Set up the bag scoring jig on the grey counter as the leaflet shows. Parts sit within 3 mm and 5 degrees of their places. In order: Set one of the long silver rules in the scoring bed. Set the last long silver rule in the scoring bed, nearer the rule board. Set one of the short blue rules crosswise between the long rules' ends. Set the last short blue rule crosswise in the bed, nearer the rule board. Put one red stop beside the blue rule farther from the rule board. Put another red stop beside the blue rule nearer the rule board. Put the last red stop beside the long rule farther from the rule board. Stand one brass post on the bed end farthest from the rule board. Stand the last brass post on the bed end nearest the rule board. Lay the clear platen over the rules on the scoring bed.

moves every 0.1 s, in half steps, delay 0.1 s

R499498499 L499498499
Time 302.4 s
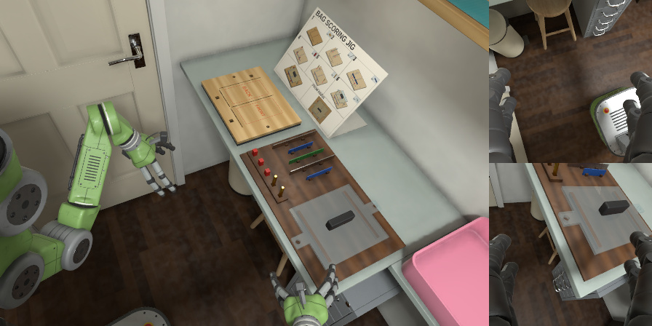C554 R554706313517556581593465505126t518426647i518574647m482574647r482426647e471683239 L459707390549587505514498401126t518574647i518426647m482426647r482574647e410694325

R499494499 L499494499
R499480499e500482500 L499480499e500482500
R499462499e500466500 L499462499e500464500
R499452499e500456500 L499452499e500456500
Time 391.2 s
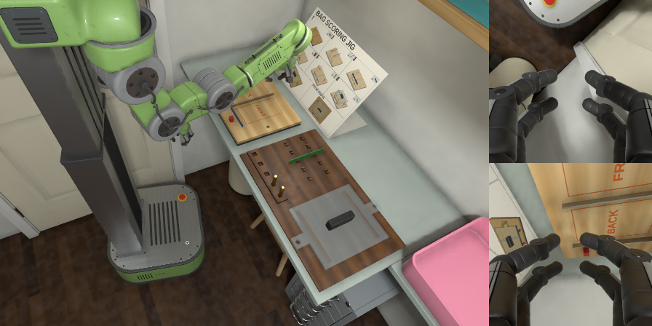C554 R545700494491590542404504471020t518482646i518518646m482518646r482482646e491657422 L449804499495599513407491535030t518523647i518478647m482478647r482523647e399688474

R529500391503514503500
R523500388503512503500
R514500388503512503500
R507500387503512503500
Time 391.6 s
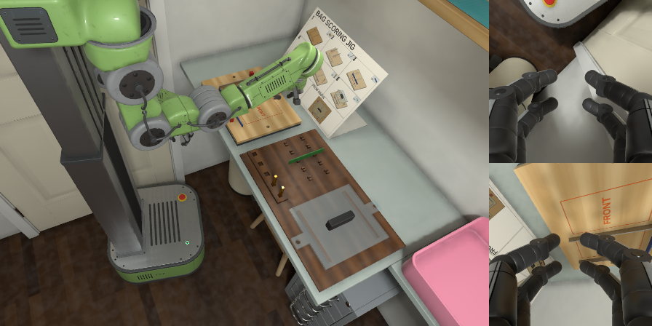C554 R551700471494589546402503481020t518482646i518518646m482518647r482481647e489661409 L449804499495599513407491535030t518523647i518478647m482478647r482523647e399688474

R502500387503512503500
R496500387503510503500
R490500387503510503500
R486500386503512503500
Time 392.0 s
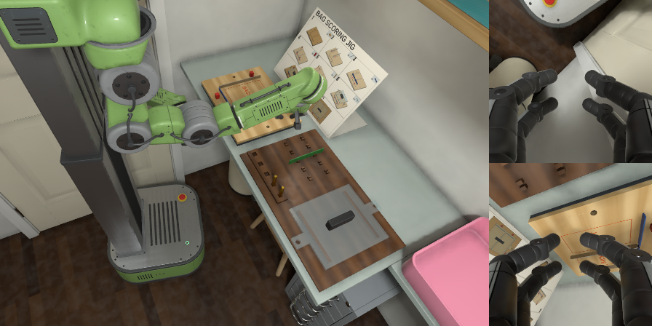C554 R551699447497587549401502489020t518482646i518518646m482518647r482481647e482663397 L449804499495599513407491535030t518523647i518478647m482478647r482523647e400689474

R483502388503510503500
R480504388503510503500
R476506390503508503500
R475510391501506501500
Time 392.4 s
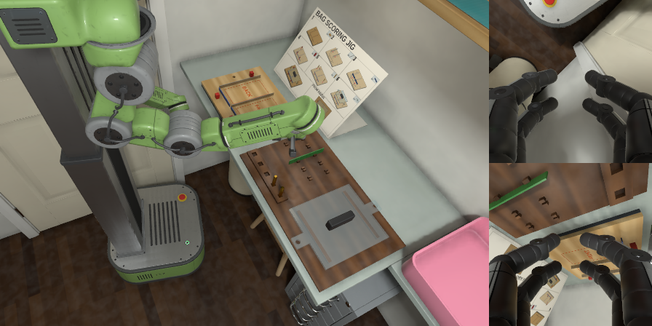C554 R548700423500586551400501498020t518482646i518518646m482518647r482481647e474664389 L449804499495599513407491535030t518523647i518478647m482478647r482523647e400689474

R476514398500504503500
R478522408500504503500
R482530432
R488536458
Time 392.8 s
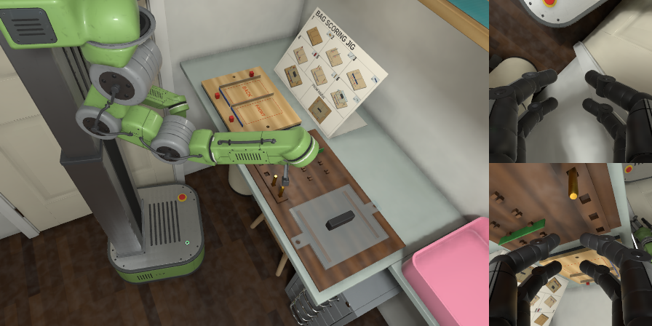C554 R543703402501585553400500501020t518482646i518518646m482518647r482481647e469664384 L449804499495599513407491535030t518523647i518478647m482478647r482523647e400689474

R494532480
R497524494
R499512501
hold
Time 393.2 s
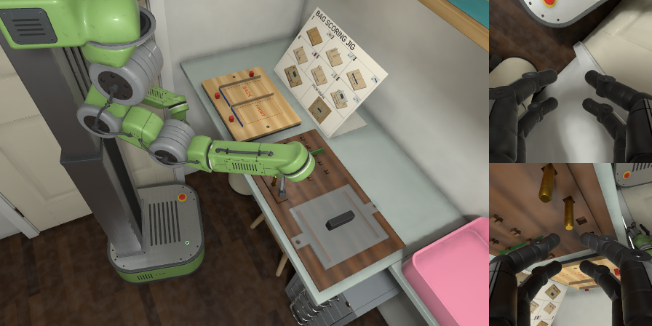C554 R542710398500585552400500501020t518482646i518518646m482518647r482481647e468667383 L449804499495599513407491535030t518523647i518478647m482478647r482523647e399688474

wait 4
R499500501
hold
R499500501
hold
hold
R500506500
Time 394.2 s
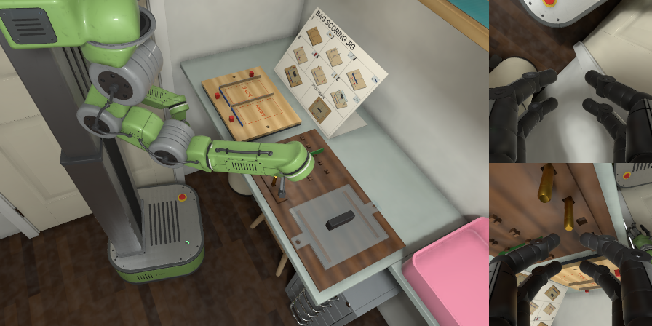C554 R542710399501585552400500501020t518482646i518518646m482518647r482481647e468667383 L449804499495599513407491535030t518523647i518478647m482478647r482523647e400689474

R500514500
R500522500
R500526500t500502501i500498501m500496500r500504500
R497524500t500504501i500496501m500494500r500506500
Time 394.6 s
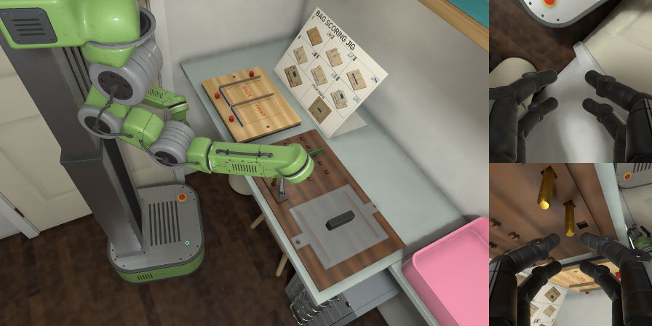C554 R542713399500585552400500501020t518482646i518518646m482518647r482481647e468669383 L449804499495599513407491535030t518523647i518478647m482478647r482523647e399689474

R497514500t500505500i500496500r500506499
R499506501t500506500i500494500m500494500r500506500
Rt500506500i500494500m500494500r500506500
Rt500506500i500495500m500494500r500505500
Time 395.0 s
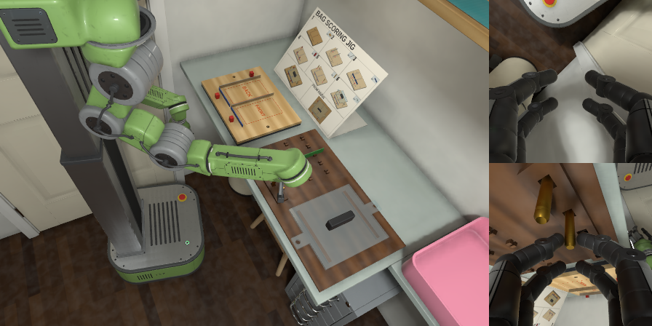C554 R542716399500585552400500501011t518487647i518514647m482512647r482487647e467671383 L449804499495599513407491535030t518523647i518478647m482478647r482523647e399688474

Rt500500499i500500499m500494499r500506499
Rt500506497i500491496m500494497r500506497
Rt500515493i500478490m500483491r500517491
Rt500523488i500468482m500473482r500527483
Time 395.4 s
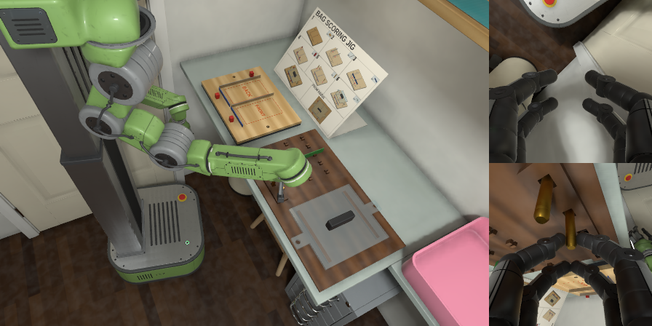C554 R542716399501585552400500501008t518489647i518513647m482506647r482493646e467671383 L449804499495599513407491535030t518523647i518478647m482478647r482523647e400689474

Rt500525486i500465479m500470480r500530480
R499496499
R499486499r500529482
R499476501i500466480
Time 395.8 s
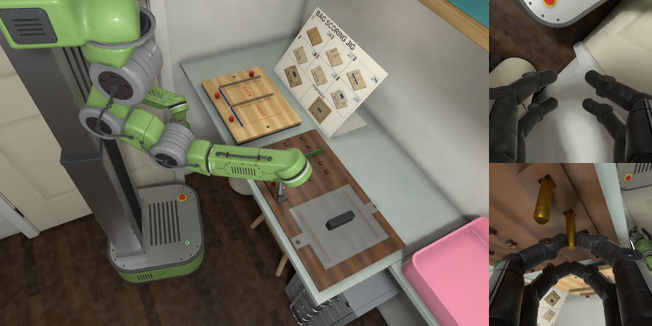C554 R542716399501585552400500501005t518491646i518512646m482505645r482495645e467671383 L449804499495599513407491535030t518523647i518478647m482478647r482523647e400689474

R500462511
R503454525
R513454552
R519460578
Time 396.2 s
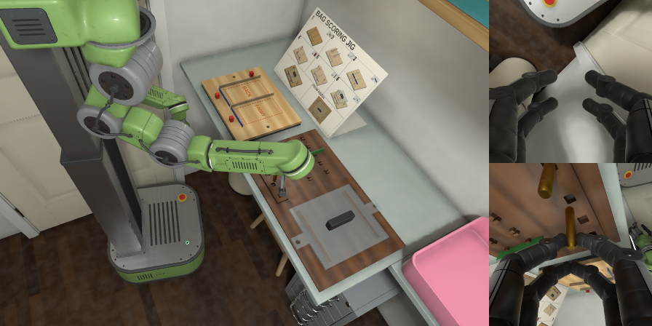C554 R543709401501585552400500501005t518491646i518512647m482505645r482495645e468667383 L449804499495599513407491535030t518523647i518478647m482478647r482523647e400689474

R522470595
R522480600
R521488604501498499500
R519492606
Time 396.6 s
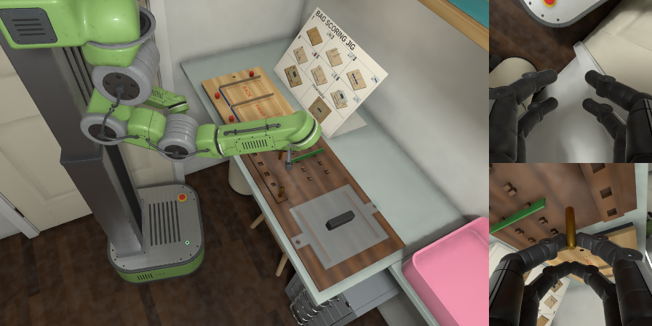C554 R547703420500586552400500501005t518491646i518512646m482505645r482495645e472665387 L449804499495599513407491535030t518523647i518478647m482478647r482523647e400689474

R517494606
R512496607
R508498609
R504498607501498499500
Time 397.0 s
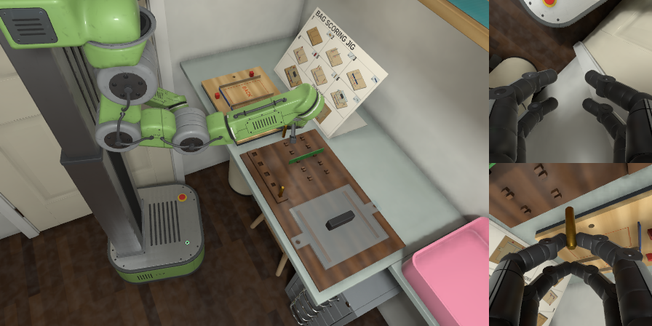C554 R551702443500586552400500500005t518491646i518512646m482505645r482495645e478665394 L449804499495599513407491535030t518523647i518478647m482478647r482523647e400688474

R495498608
R488498606
R480500603
R473498602501500499500
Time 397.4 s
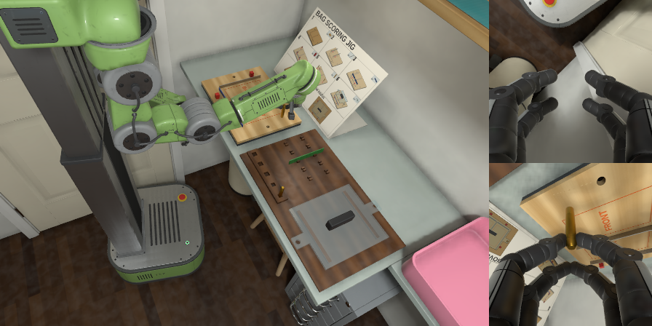C554 R551702466499586552400500499005t518491646i518512647m482505645r482495645e483665402 L449804499495599513407491535030t518523647i518478647m482478647r482523647e399689474

R463498601501498499500
R454498598
R446498592
R439500585
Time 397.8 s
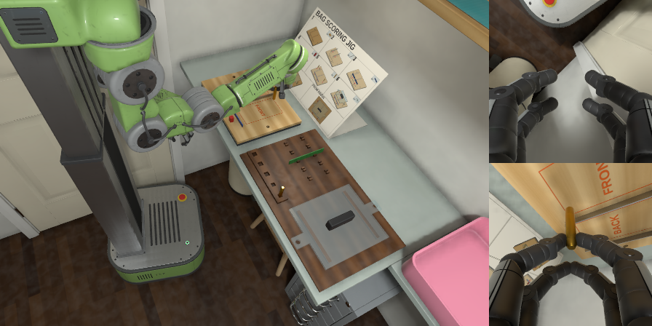C554 R544702488499586552400500498005t518491646i518512647m482505645r482495645e483664411 L449804499495599513407491535030t518523647i518478647m482478647r482523647e399689474

R432500581501498501500
R424500577
R422500574
R420504570501498499500t500521489i500469482m500474484r500525484
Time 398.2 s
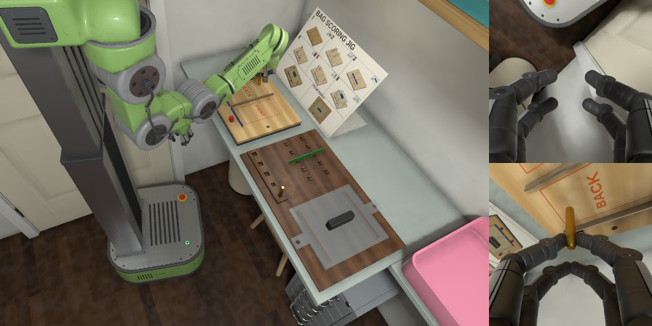C554 R532702505498586552400499497005t518491646i518512647m482505645r482495645e479663419 L449804499495599513407491535030t518523647i518478647m482478647r482523647e400689474

R420508564t500518491i500473486m500478488r500521488
R424514557t500520489i500470483m500475485r500524485
R438522546t500523488i500467481m500472483r500527483
R458528532t500524487i500465480m500471481r500529482
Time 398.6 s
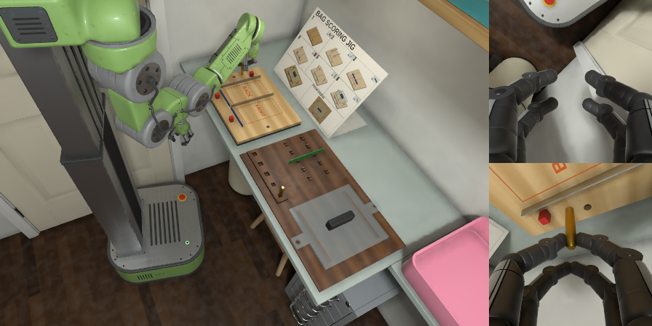C554 R513704521498585552400500496005t518491646i518512647m482505645r482495645e474664424 L449804499495599513407491535030t518523647i518478647m482478647r482523647e400689474

R478526514
R492520503t500521489i500469482m500474484r500525484
R500510497t500519491i500471485m500477487r500522487
R500502497t500512495i500480491m500486493r500514493
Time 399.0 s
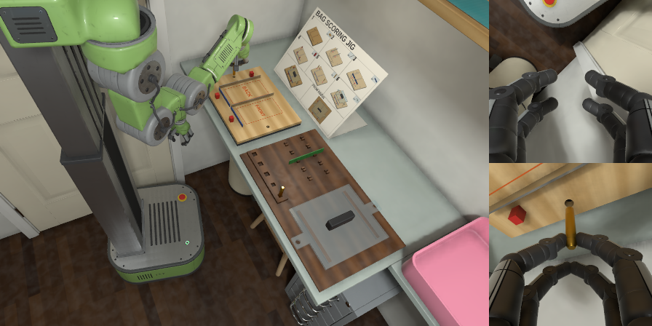C554 R507710526498585552400500496005t518491646i518512647m482505645r482495645e471666426 L449804499495599513407491535030t518523647i518478647m482478647r482523647e400689474

Rt500511495i500482492m500487494r500512494
hold
hold
hold
R499498496
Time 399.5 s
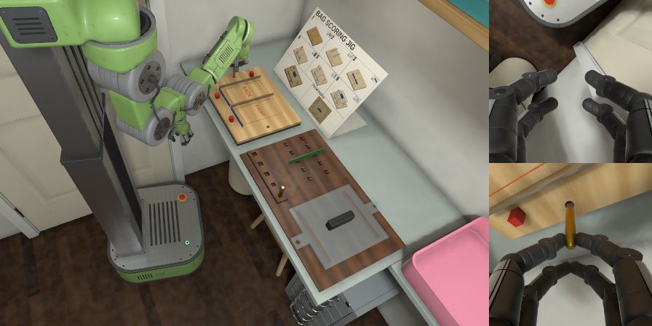C554 R507710526498585552400500496006t518490647i518512647m482505646r482494645e472666426 L449804499495599513407491535030t518523647i518478647m482478647r482523647e400689474

R500498494
hold
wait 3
R500500497500500503500
R501502496
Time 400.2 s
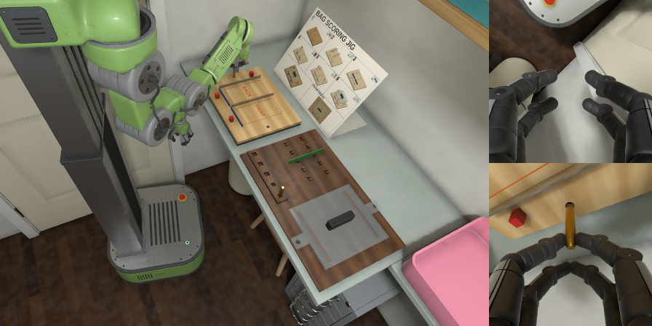C554 R507710526498585552400500496006t518490647i518512647m482505646r482494645e471666426 L449804499495599513407491535030t518523647i518478647m482478647r482523647e400689474

R501506496
R500508497
R499508499
R499506499
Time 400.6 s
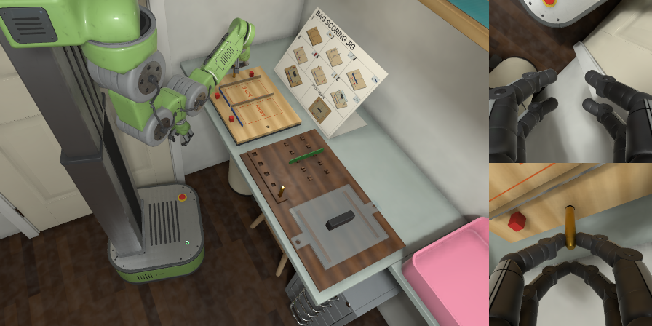C554 R507712525496585552400498496006t518490647i518512647m482505646r482494645e472666426 L449804499495599513407491535030t518523647i518478647m482478647r482523647e400689474

R499506499
R500506497
R500508497
R499506496
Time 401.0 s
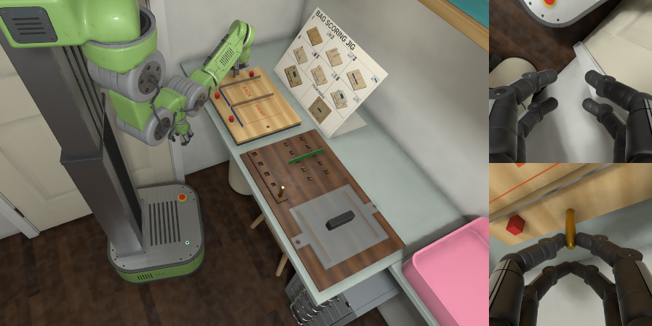C554 R507714526497585552400498496006t518490647i518512647m482505646r482494645e472667426 L449804499495599513407491535030t518523647i518478647m482478647r482523647e400689474

hold
R499498499
hold
hold
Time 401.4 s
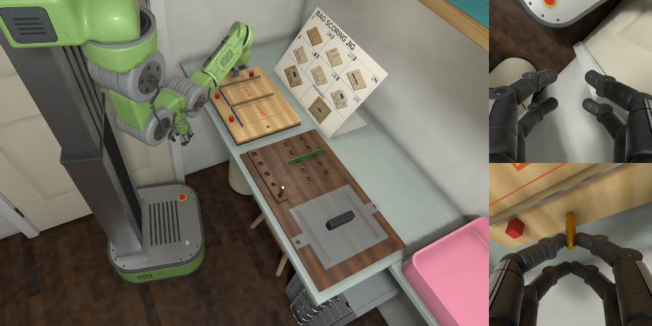C554 R507715525497585552400499496006t518490647i518512647m482505646r482494645e472667426 L449804499495599513407491535030t518523647i518478647m482478647r482523647e400689474

Rt500506497i500491497m500493497r500507497
R500500497t500501500i500499500m500499500r500501500
Rt500499500i500501500m500501500r500499500
Rt500499500i500501500m500501500r500499500
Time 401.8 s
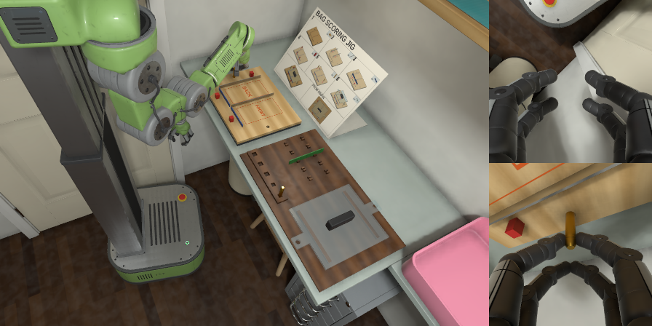C554 R507715526497585552400498496008t518489647i518513647m482506646r482493646e472667426 L449804499495599513407491535030t518523647i518478647m482478647r482523647e400689474

R497498497t500498499i500502499m500502499r500498499
R497494497t500498499i500502499m500503499r500498499
R499484499t500493499i500507499m500510500r500491500
R500474497t500495500i500505500r500491501
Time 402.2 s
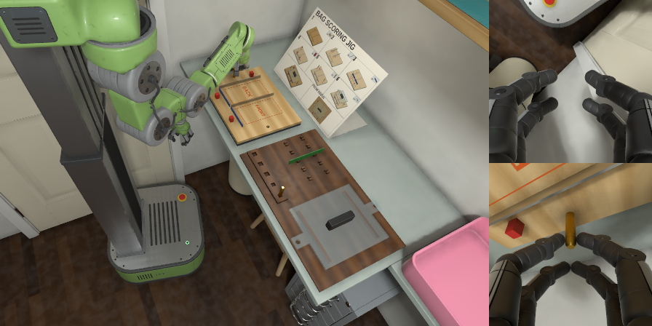C554 R507715525497585552400499496012t518487647i518515647m482508646r482492645e472667426 L449804499495599513407491535030t518523647i518478647m482478647r482523647e400689474

R503460494i500502500m500508501
R508450486r500496501
R524452470
R539462452
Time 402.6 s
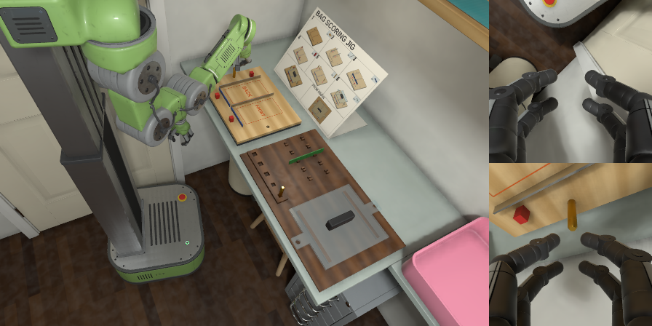C554 R508707524497585552400499496021t518481647i518519646m482518646r482483646e472665425 L449804499495599513407491535030t518523647i518478647m482478647r482523647e400689474

R554472433499502501500
R564482420
R567488414500502500500
R566494413500504500500
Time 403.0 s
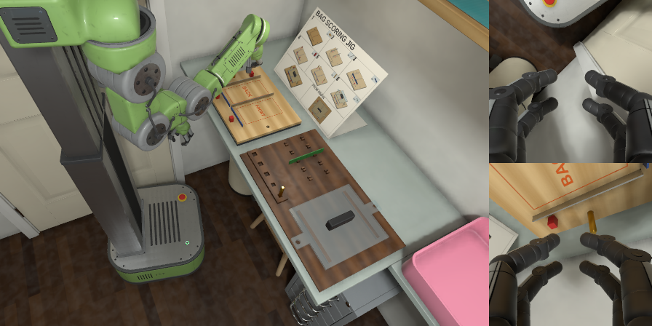C554 R519700512497585552400498497021t518481647i518518646m482518646r482482646e475664419 L449804499495599513407491535030t518523647i518478647m482478647r482523647e400689474

R563498410
R558498409499504499500
R553500406499504499500
R549498405499504499500
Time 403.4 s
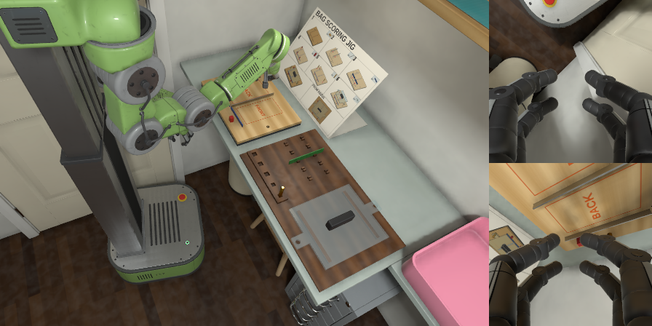C554 R533700493499585552400499500021t518481647i518518646m482518646r482482646e478665411 L449804499495599513407491535030t518523647i518478647m482478647r482523647e400689474

R544500403500504500500
R540500399500504500500
R533500398499504499500
R529498396499504499500
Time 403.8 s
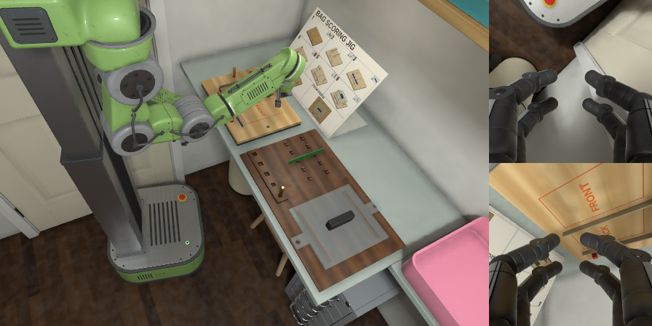C554 R543700472500585553400499503021t518481647i518518646m482518646r482482646e478666402 L449804499495599513407491535030t518523647i518478647m482478647r482523647e400689474

R522500395499504501500
R517500394499504501500
R512500394499504499500
R507500392499504499500
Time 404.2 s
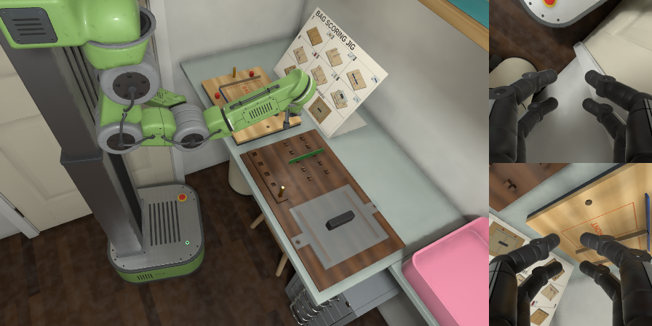C554 R549699449502585553400499506021t518481647i518518646m482518646r482482646e476666395 L449804499495599513407491535030t518523647i518478647m482478647r482523647e400689474

R505500392
R500500394499502501500
R496502393499504501500
R493504393
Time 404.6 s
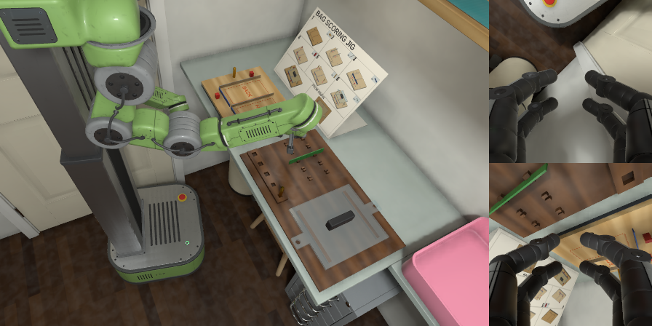C554 R550699426504585553400500508021t518481647i518518646m482518646r482482646e473666388 L449804499495599513407491535030t518523647i518478647m482478647r482523647e400689474

R493506393500502500500
R492508394500502500500
R491514401497502500500
R491520415
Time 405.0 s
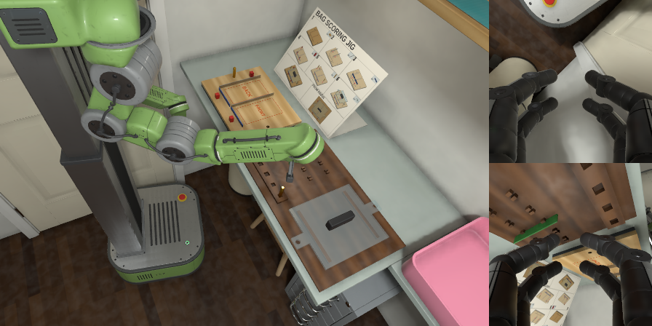C554 R549701403505585553401500510021t518481647i518518646m482518646r482482646e472664383 L449804499495599513407491535030t518523647i518478647m482478647r482523647e400689474

R492528439
R495534462
R497532483
R499522496
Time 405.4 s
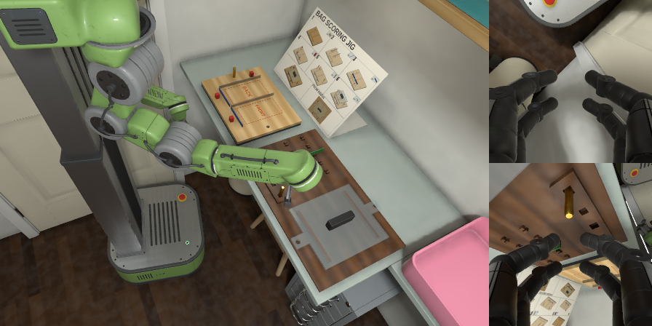C554 R548706389505585552401500511021t518481647i518518646m482518646r482482646e472666380 L449804499495599513407491535030t518523647i518478647m482478647r482523647e400689474

R499510501
hold
hold
hold
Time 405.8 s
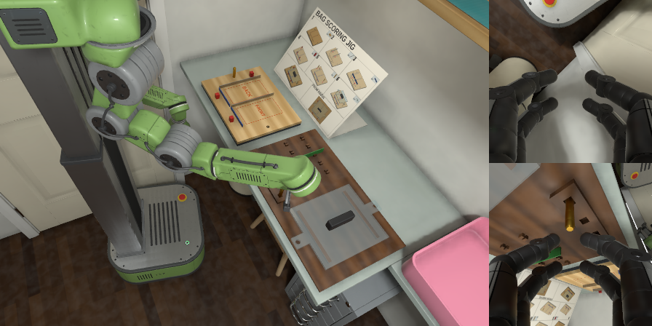C554 R548710388506585552401500511021t518481647i518518646m482518646r482482646e472667380 L449804499495599513407491535030t518523647i518478647m482478647r482523647e400688474

hold
R499500501
R499500504
hold
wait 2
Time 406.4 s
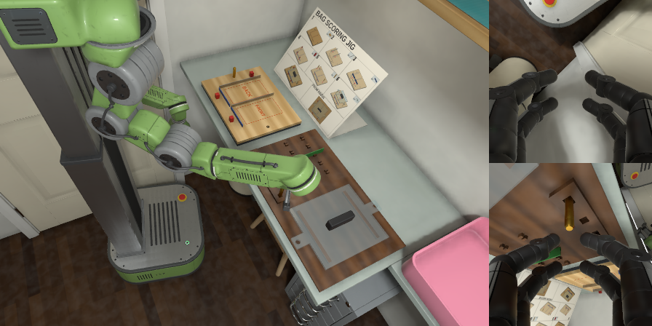C554 R548710389506585552401500511021t518481647i518518646m482518646r482482646e472668380 L449804499495599513407491535030t518523647i518478647m482478647r482523647e400689474

R500506500
R500514500
R499522501
R497526500t500503500i500498500m500498500r500502500
R497522500t500505500i500496500m500496500r500504500
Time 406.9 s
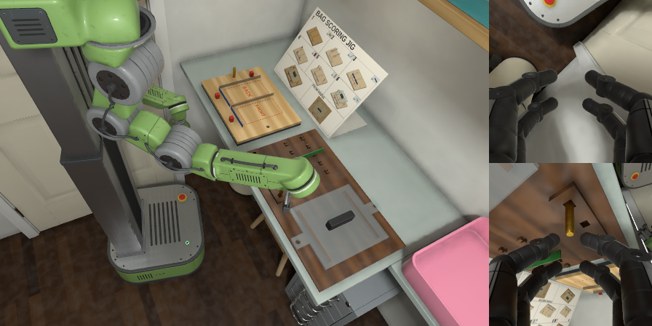C554 R548713389505585552401500511021t518481647i518518646m482518646r482482646e472669380 L449804499495599513407491535030t518523647i518478647m482478647r482523647e399689474

R500512500t500505500i500496500r500504500
R500506500t500505500i500496500m500496500r500504500
Rt500505500i500496500m500496500r500505500
Rt500505500i500496500m500496500
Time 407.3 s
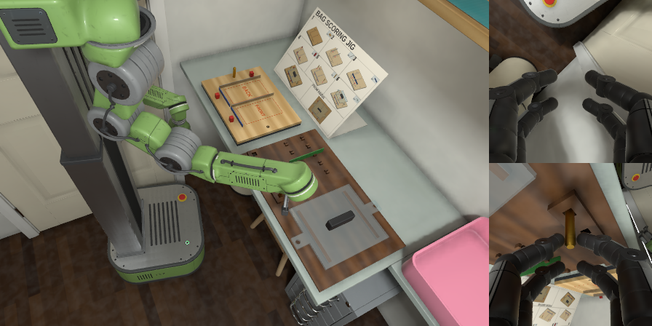C554 R548716389505585552401500511011t518487647i518514646m482514646r482486646e472671380 L449804499495599513407491535030t518523647i518478647m482478647r482523647e399689474

Rt501500500i500501500m500496500r500505500
Rt500499499i500500499m500496500r500505500
Rm500496500r500505500
Rm500496500r500505500
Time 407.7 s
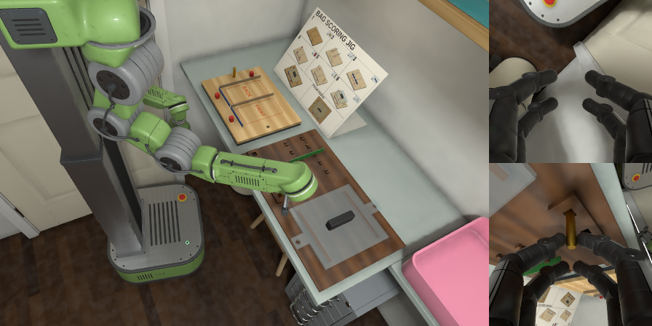C554 R548716389506585552401500511010t519488647i518515647m482510646r482491647e471671380 L449804499495599513407491535030t518523647i518478647m482478647r482523647e400689474

Rm500495500
R499496501t500509497i500488496m500489495r500512494
R499488501t500518492i500476489m500477487r500524486
R497476503t500523488i500468482m500469479r500532478
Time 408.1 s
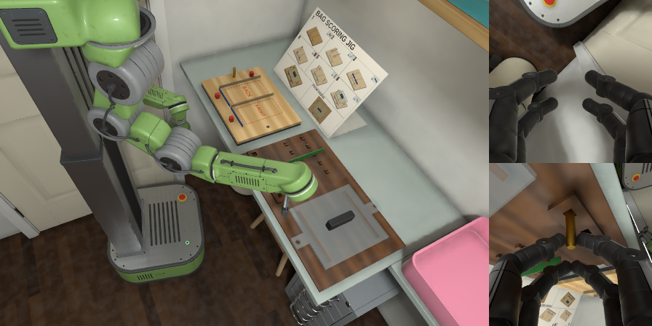C554 R548716389506585552401500511008t518489646i518513646m482507647r482494647e471671380 L449804499495599513407491535030t518523647i518478647m482478647r482523647e400689474

R499464510500502500500
R502456524t500522488i500469482
R505458549500504500500
R508464575500508500500
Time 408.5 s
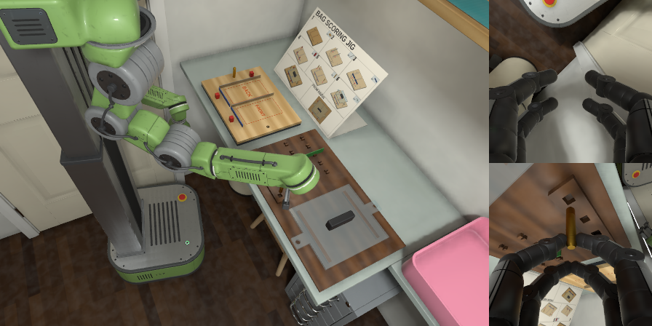C554 R548709391506585552401500512005t518491646i518512646m482505646r482496646e471668381 L449804499495599513407491535030t518523647i518478647m482478647r482523647e400689474

R508474592501512501500
R507480602503514500500
R502490606501514499500
R500494606501516499500
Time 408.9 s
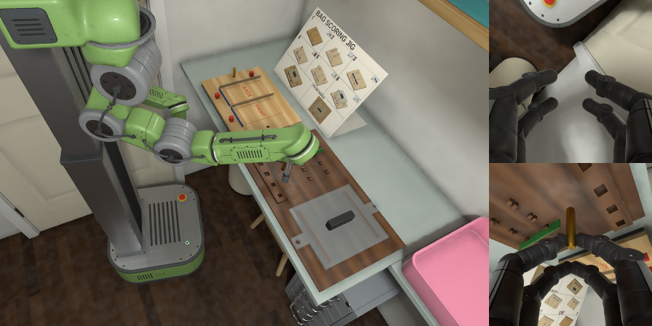C554 R550704410510585551402500520005t518491646i518512646m482505646r482496646e469667385 L449804499495599513407491535030t518523647i518478647m482478647r482523647e400689474

R494496606500518500500
R488498603500518500500
R480502603501516499500
R474504601501516499500
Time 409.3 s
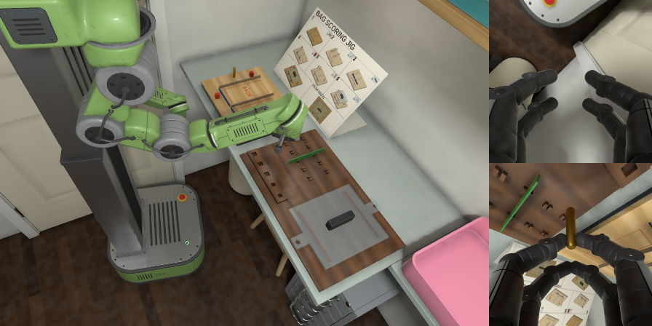C554 R549703432516586549405500532005t518491646i518512646m482505646r482496646e466669390 L449804499495599513407491535030t518523647i518478647m482478647r482523647e400689474

R471506595501516499500
R468512587501514499500
R472520568
R479524547501504501500
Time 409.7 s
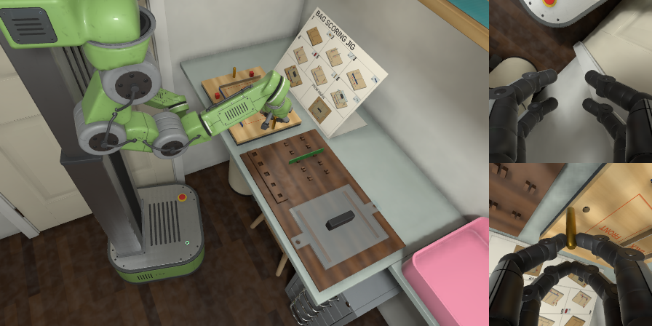C554 R544705453522586546409500542005t518491646i518512646m482505646r482496646e462671393 L449804499495599513407491535030t518523647i518478647m482478647r482523647e400689474

R490524524
R496518507
R499510499501500499500
hold
